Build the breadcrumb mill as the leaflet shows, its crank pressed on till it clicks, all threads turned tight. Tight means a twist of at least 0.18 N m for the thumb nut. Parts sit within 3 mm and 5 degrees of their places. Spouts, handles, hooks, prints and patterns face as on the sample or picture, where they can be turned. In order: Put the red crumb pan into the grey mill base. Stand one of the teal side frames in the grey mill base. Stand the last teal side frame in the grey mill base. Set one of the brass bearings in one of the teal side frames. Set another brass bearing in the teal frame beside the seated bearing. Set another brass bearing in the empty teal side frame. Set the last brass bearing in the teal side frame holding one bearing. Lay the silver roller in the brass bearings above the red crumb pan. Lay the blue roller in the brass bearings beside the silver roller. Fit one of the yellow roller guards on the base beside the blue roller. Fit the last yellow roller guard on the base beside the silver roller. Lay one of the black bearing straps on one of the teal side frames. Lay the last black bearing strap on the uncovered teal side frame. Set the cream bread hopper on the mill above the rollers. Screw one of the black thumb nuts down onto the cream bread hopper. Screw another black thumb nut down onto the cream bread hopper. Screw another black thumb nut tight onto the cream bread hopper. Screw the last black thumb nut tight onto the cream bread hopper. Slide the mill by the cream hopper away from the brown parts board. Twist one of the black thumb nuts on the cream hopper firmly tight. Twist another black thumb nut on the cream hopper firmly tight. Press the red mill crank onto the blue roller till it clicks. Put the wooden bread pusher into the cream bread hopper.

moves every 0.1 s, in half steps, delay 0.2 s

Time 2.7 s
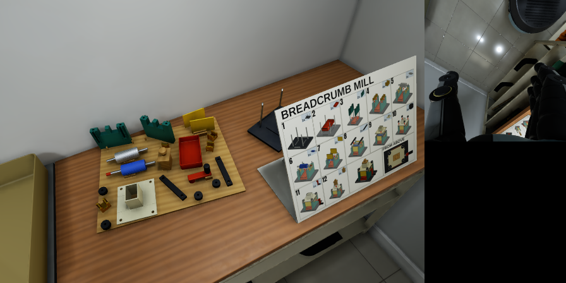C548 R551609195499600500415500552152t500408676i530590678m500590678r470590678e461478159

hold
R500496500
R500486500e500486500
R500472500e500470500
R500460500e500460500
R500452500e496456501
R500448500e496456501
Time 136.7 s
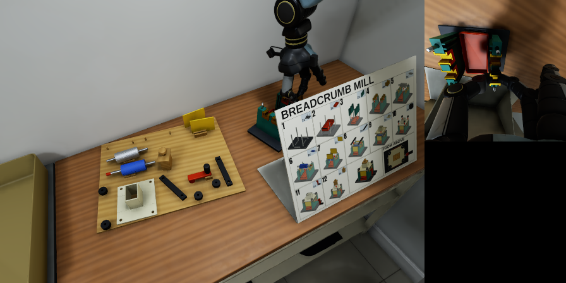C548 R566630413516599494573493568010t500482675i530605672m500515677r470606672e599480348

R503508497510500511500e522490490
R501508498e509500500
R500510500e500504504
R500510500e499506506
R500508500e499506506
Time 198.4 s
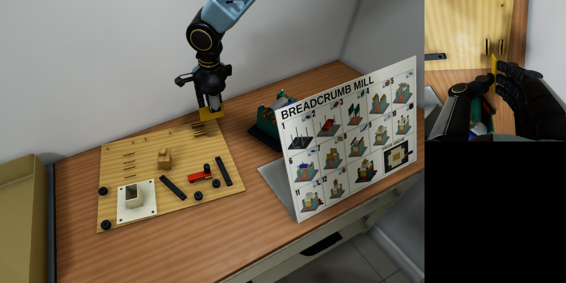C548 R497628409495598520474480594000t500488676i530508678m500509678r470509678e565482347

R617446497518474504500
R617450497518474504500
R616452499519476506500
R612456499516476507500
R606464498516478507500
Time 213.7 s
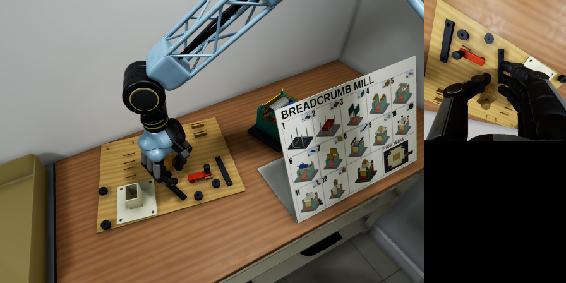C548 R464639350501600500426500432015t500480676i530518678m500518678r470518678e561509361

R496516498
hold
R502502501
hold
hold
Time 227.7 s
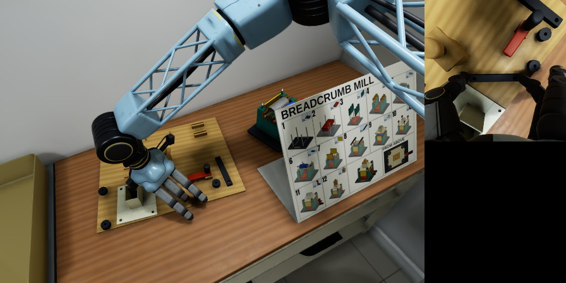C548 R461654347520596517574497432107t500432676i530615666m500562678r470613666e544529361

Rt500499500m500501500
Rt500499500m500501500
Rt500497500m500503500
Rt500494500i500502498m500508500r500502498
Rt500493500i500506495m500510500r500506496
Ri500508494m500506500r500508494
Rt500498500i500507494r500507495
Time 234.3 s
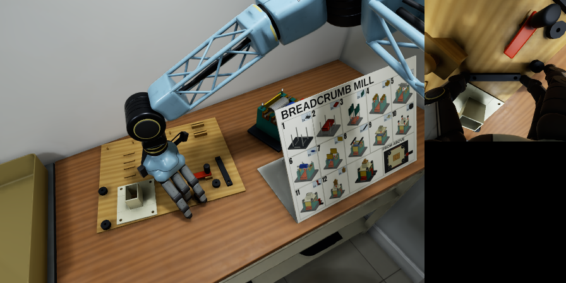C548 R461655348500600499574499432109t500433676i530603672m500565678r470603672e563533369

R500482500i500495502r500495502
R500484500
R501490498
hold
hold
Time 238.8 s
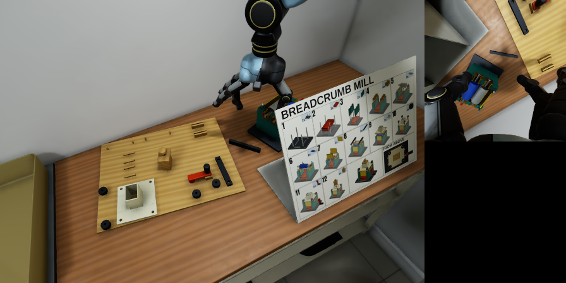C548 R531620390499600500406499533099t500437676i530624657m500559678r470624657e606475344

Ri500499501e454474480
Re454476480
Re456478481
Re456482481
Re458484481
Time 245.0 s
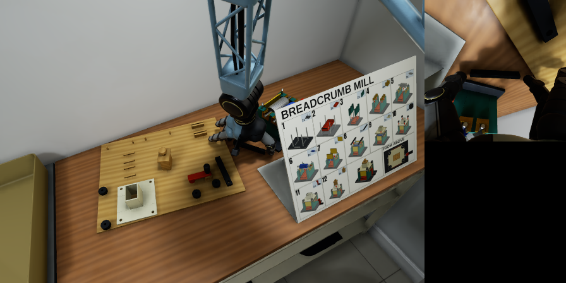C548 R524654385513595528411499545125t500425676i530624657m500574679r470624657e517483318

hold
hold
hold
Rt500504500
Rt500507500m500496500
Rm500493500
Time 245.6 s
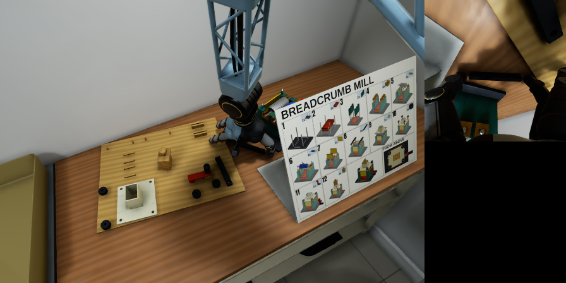C548 R524656385514595527411500546124t500426676i530624657m500573679r470624657e517484319

Rt500508500m500490500
Rt500499500m500499500
Rt500505501i500497502m500490501r500496503
Rt500512501i500494505m500479501r500493506
Rt500518501i500493506m500472500r500493506
Ri500492506r500492506
Rt500521500i500492506m500472499r500492506
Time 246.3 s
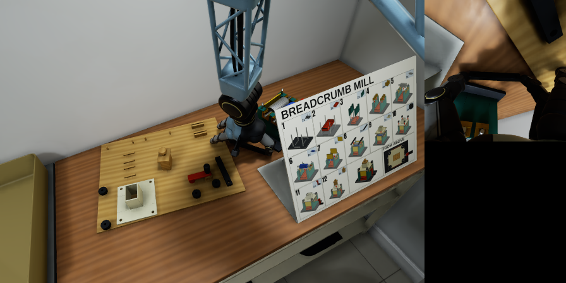C548 R524656385514595527411500546109t500432676i530620661m500565679r470619662e517484319

Ri500492506r500492506
Rt500520500i500492505r500492505
Ri500492505m500471499r500492505
Ri500492505r500492505
Ri500492505r500492505
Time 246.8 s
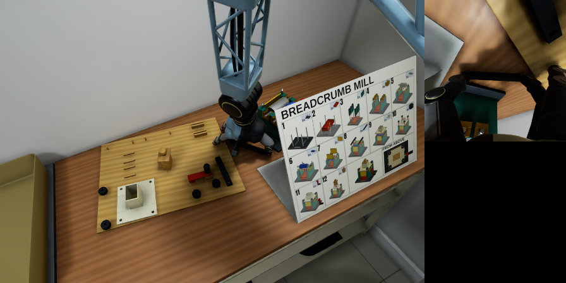C548 R524656385513595527411499546109t500433676i530611668m500565679r470607670e517484319

R500500500
R500490500i500492505
R502476501
R502452501i500493504
R502428501
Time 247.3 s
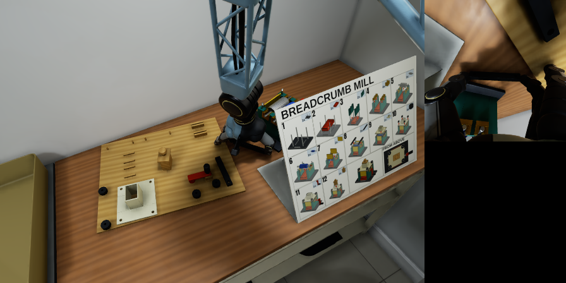C548 R524654385513595527411499546109t500433676i530604672m500565679r470600675e518483319

R505402504496500500500
R509388509491502505500i500497501
R519398517485504509500e608428502
R522418519481506509500e596450510
R522436520478506510500i500497501e584468517
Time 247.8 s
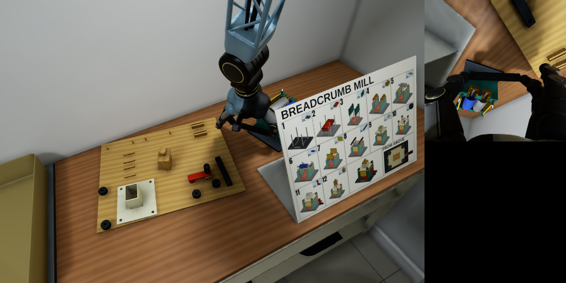C548 R526631386512597523412499547109t500433676i530598675m500565679r470599675e533467314

R524458524476506514500e578486530
R530474526476506515500e573500543
R531484529473506517500e563510545
R533488530470508519500e555520553
R540498533466510522500e556536566
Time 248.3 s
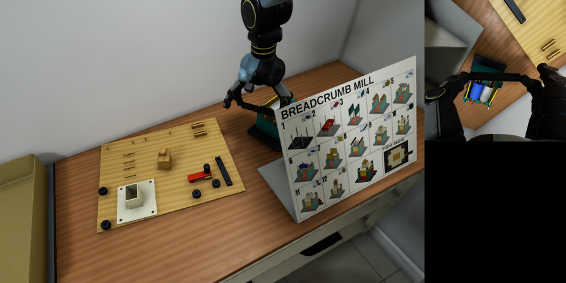C548 R532618391502600503414500551109t500433676i530595676m500565679r470599675e554459319

R544506539465510526500e565548577
R548510541461510529500
R549510542460512531500
R553510543458512532500
R555512544459512534500
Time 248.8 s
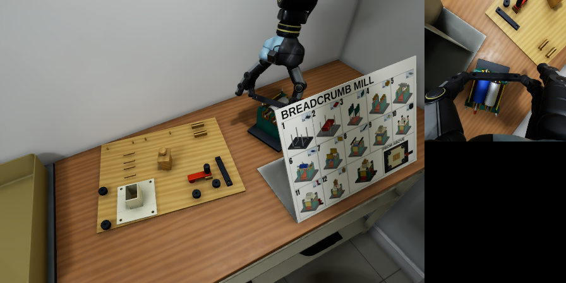C548 R542618400479594472419499559109t500433676i530595676m500565679r470599675e570469337

R553514543460512535500
R552514540460512535500
R551514538461512533500
R547514536463512534500
R546516534466512533500
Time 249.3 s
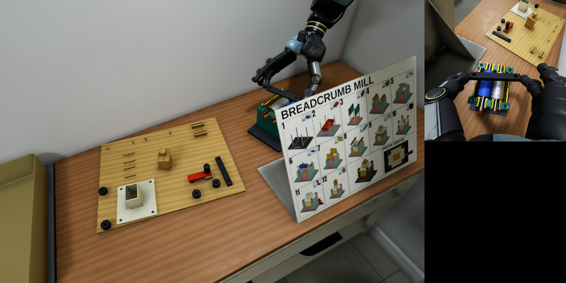C548 R555619410450568446426499567109t500433676i530595676m500565679r470599675e593494358

R545518533468512532500
R536522527473510527500
R525526518480508522500
R514526508488504512500
R505522502
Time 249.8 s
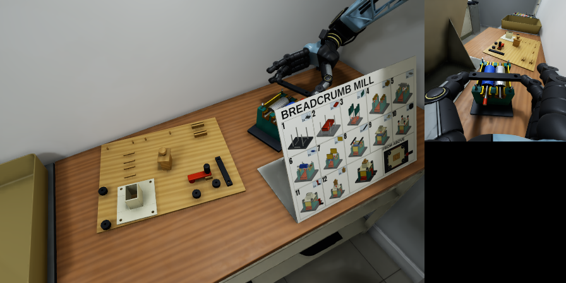C548 R566623418431536437432499574109t500433676i530595676m500565679r470599675e611526369

R500514500499502502500
hold
R500502500
hold
hold
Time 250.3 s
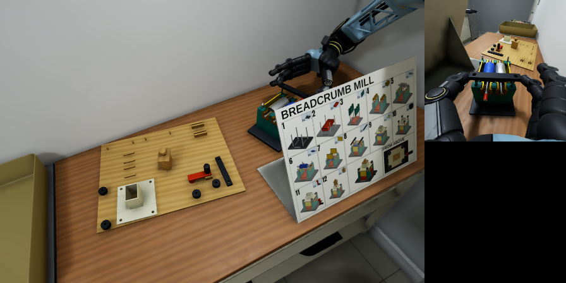C548 R567627419429531437434499575109t500433676i530595676m500565679r470599675e614535371

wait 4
R500500500497500501500
R500502500497500503500
R500502500497500503500
R500502500
R499506497
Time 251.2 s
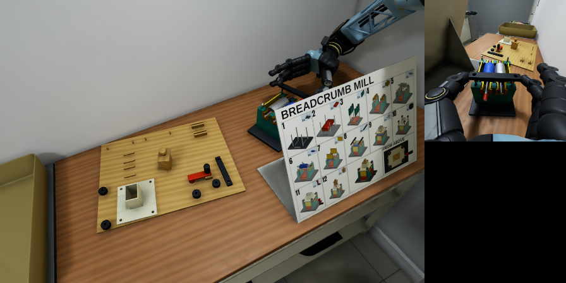C548 R567627419428529437434500575109t500433676i530595676m500565679r470599675e614537371

R499512497
R500512500
R500512500
R500510500
R500510500
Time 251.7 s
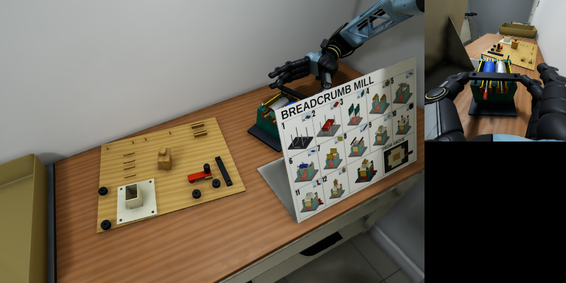C548 R567629419428528436434500575109t500433676i530595676m500565679r470599675e614539371

R500512500
R500512500
R500512500
R500510500
R502512501
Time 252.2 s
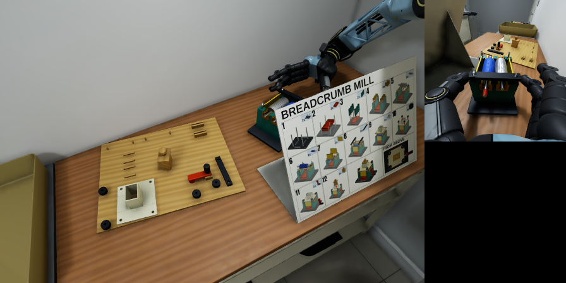C548 R567632419428528436434500575109t500433676i530595676m500565679r470599675e614542372

R500500500500500500500
hold
hold
hold
hold
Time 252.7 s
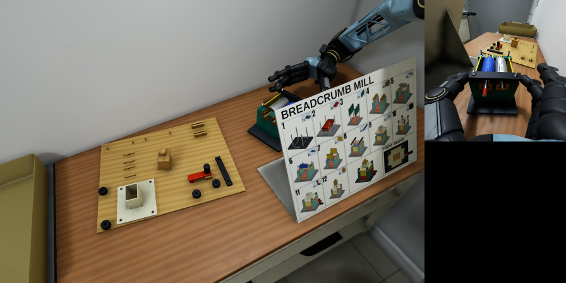C548 R567633419428528437434499575109t500433676i530595676m500565679r470599675e614542372

hold
Rt500518501m500474499
R502500501t500508501m500488501
Rt500499500m500500501
Rm500501500
hold
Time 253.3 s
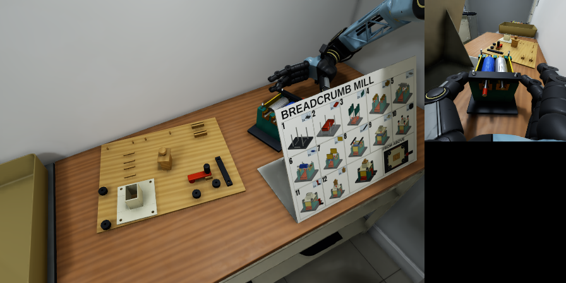C548 R567633419428528437434499575110t500432676i530595676m500565679r470599675e614542372

Rt500499500m500501500
hold
Rt500499500
hold
hold
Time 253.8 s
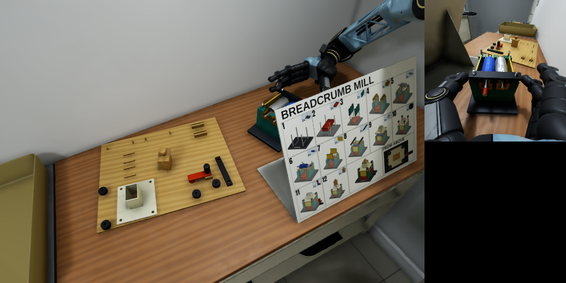C548 R567633419428528437434499575115t500430676i530595676m500568679r470599675e614542372

hold
Rt500492500i500530481m500501499r500523484
R498498499t500495500m500498499r500525482
R497498497t500500499m500497499r500522484
Rt500506500m500496500
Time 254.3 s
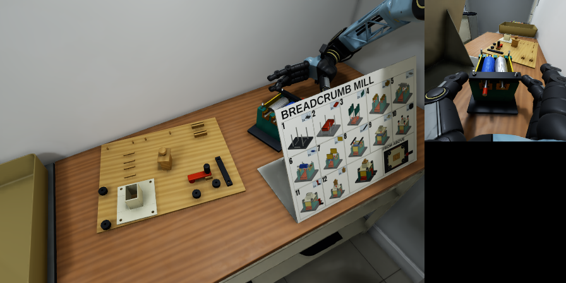C548 R567633419428528437434499575118t500427676i530610669m500568679r470609669e614543372

Rt500505500m500495500
Rm500499500
Rt500496500m500496500
Rt500500502i500498502m500488501r500497503
R498500499501500498500t500507502i500494505m500479500r500493506
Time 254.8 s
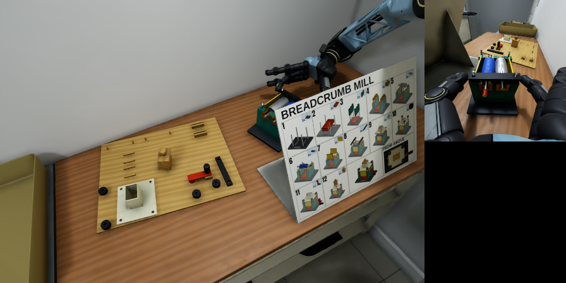C548 R566633419428528437434499575113t500429676i530624658m500565678r470625657e614542372

R500498500502500496500t500511502i500490508m500476500r500492507
R501498498505500493500t500513501i500491507m500473499r500492506
R502496496509500489500t500515500i500492506r500492506
R502494496513500486500i500492505r500492506
R501494498513500486500t500514500i500492505r500492505
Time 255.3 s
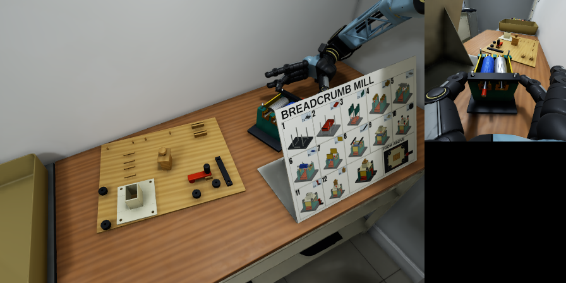C548 R566633419429534438434500575109t500429677i530614666m500562678r470615665e613537371

R503494499510500487500i500492505r500492505
R503496499509500491500i500492505
R503496499505500493500i500492504r500494504
hold
hold
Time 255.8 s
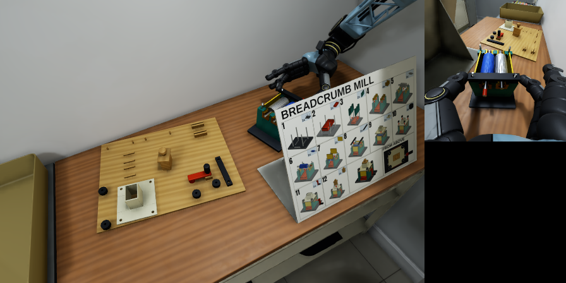C548 R566632419433545441434500575109t500430676i530603673m500562678r470605671e611528370

Rt500513501i500496502r500499500
hold
hold
Ri500498501r500498501
hold
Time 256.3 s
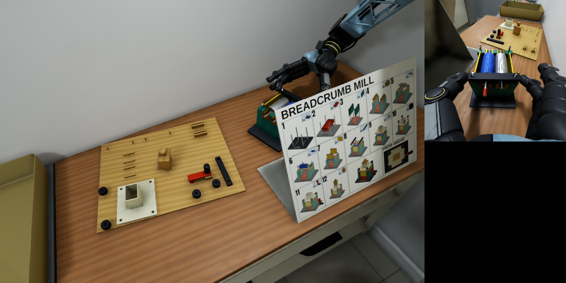C548 R566632419433546442434500576109t500430676i530596676m500562678r470601674e610527369

R504502500502498501500m500474498r500496502
R504506500
R504508500
R504510500500498500500
R506510501
R502498501500500500500r500498500
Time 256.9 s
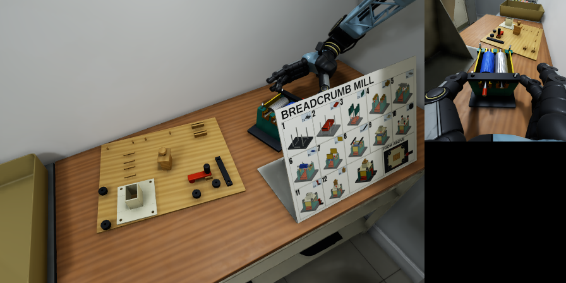C548 R566633419433546442434499575109t500430676i530595676m500562678r470598675e610527370

hold
hold
Rr500499501
R503498499
hold
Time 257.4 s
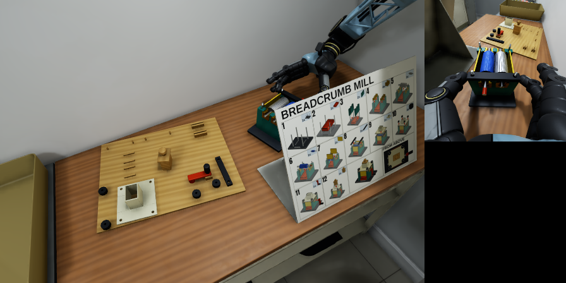C548 R566633419433546442435500576109t500429676i530595676m500562678r470596676e611528370

R503498499500498500500t500509501m500483500r500499500
Rt500502500m500496500r500500499
Rt500499500m500501500r500501499
R504498500
Rt500499500
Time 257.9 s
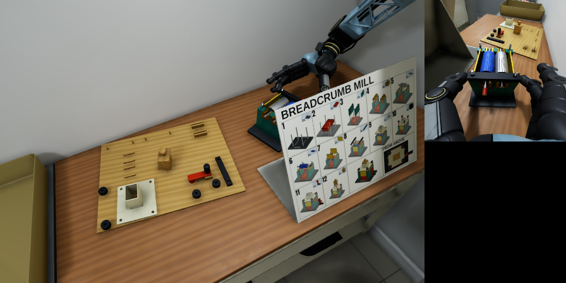C548 R566633419433546442434500575111t500429676i530595676m500563678r470594676e610528370

R500500500500498500500t500498500m500499500
Rt500496500m500502500
Rt500498500
R501498498
Ri500507497m500502500r500507497
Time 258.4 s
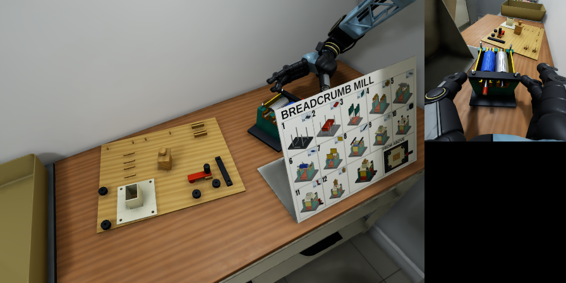C548 R567633419434546441433500575117t500426676i530595676m500566678r470596676e610528370

Rt500498500i500516491m500504500r500516491
Ri500517490m500505500r500517490
Ri500515490m500506500r500516490
Ri500514490r500512492
R500496500t500501500i500512491r500510492
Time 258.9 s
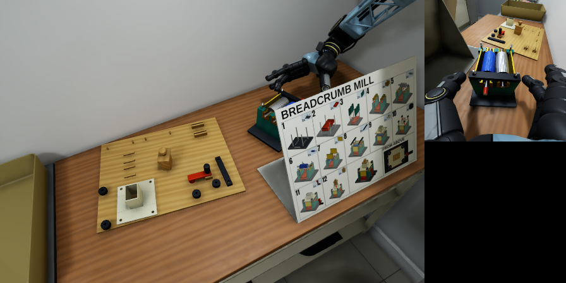C548 R567633419434546441433499575123t500424676i530610668m500571678r470610668e610528370

R500488500t500501500r500507494
R498476499i500505496
R493460495503502499500r500503497
R485452485505504493500
R466460468510506487500e490402469
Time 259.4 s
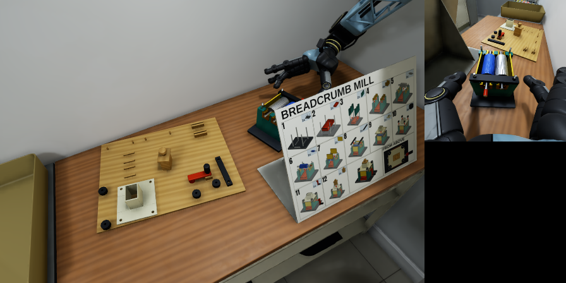C548 R566628419433547442434499575126t500425676i530624657m500574678r470623658e610523368

R447476452517508481500
R434494440519510476500r500501500
R429506434521512472500
R420518428523514468500
R414526423525514463500
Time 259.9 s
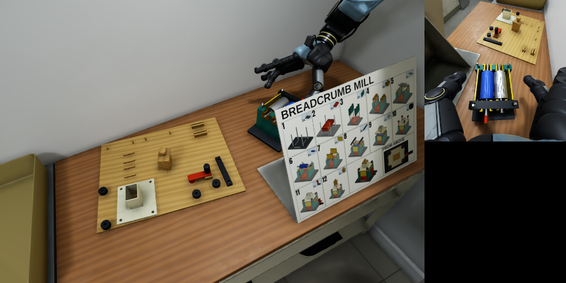C548 R552624406439566455440500580126t500425676i530625657m500574678r470626656e602494358

R412528422525514463500
R413526424522514464500
R420526428520514465500e411444443
R423526431517512466500e424460453
R426524435516512468500e423472457
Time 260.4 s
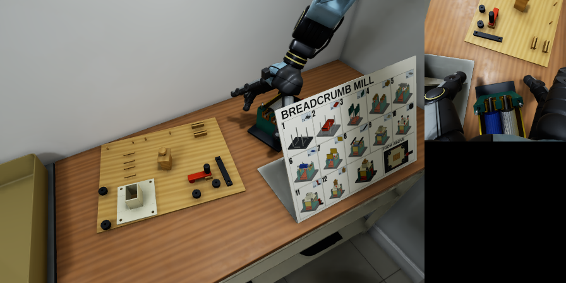C548 R529632386460589478452500588126t500425676i530624657m500574678r470625657e579473342

R434520447515510472500e418480462
R446518454512508477500e419488465
R452516461509506480500e418494464
R454518460509506480500e410500460
R454518460509508480500e407502457
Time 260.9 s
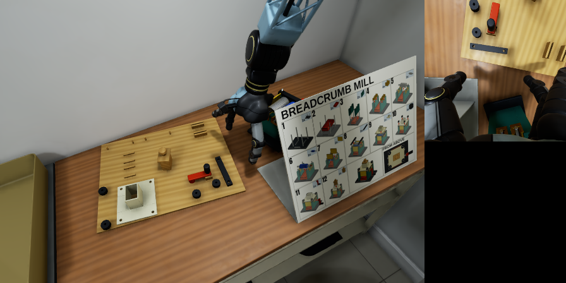C548 R514638372482598492461500592126t500425676i530624657m500574678r470625657e558468332

R456518461506508481500e406506454
R463520466505506483500e412512457
R469522476506504485500e422516463
R479520482505502489500
R491516491
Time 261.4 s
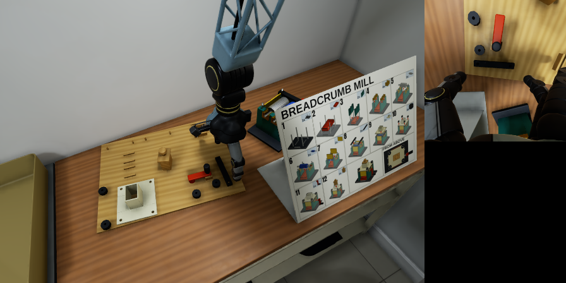C548 R504643363496600498466501594126t500425676i530624657m500574678r470625657e539470323

R498512499
R502506501
hold
hold
hold
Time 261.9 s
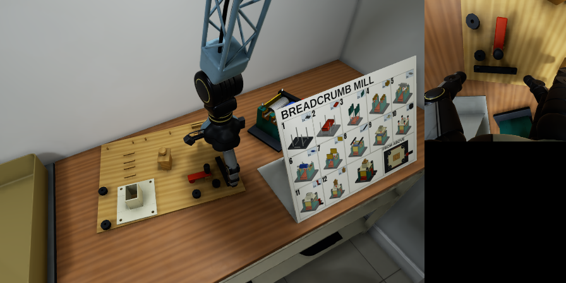C548 R502646361500600499467500594126t500425676i530624657m500574678r470625657e531473321

hold
R499508502500502500500
R497520501
R497530501
R497532501
R497526501
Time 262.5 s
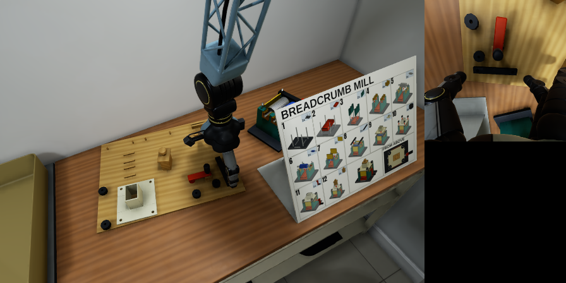C548 R502648362500600500468500595126t500425676i530624657m500574678r470625657e530474321

R500516500
R500506500
hold
hold
R500502500
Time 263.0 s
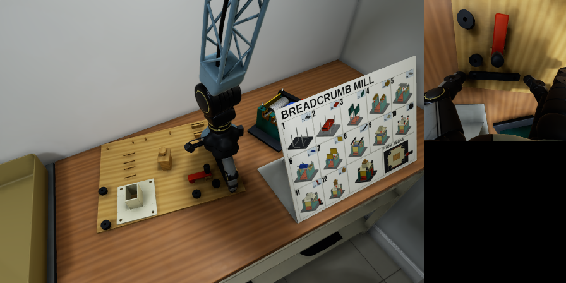C548 R501654362500600499468501595126t500425676i530624657m500574678r470625657e528478324

R500504500503502499500
R500504500
R500504500
R502504501
R502504501
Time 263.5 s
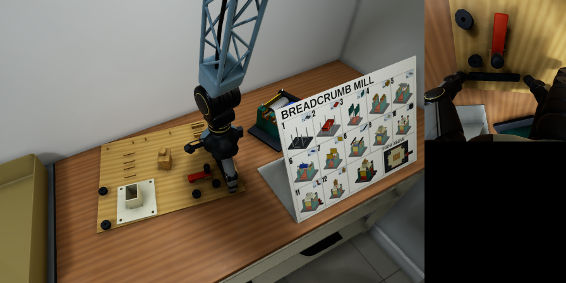C548 R501655362500600501469499595126t500425676i530624657m500574678r470625657e527479324

R500500500
hold
hold
hold
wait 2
R501500498t500503500m500496500
